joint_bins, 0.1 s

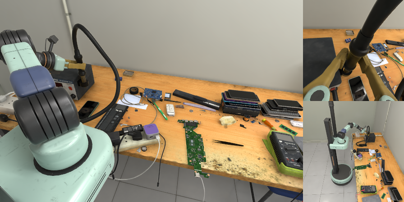R joints -59 67 58 -73 67 -63, 451 271 184, 84 -30 -45, -33 -94 2, 25. Torso joints 630. Camera -101 -249 539, 75 25 -61, 34 -94 4

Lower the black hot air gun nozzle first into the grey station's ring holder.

128 134 125 127 127 132 0 128
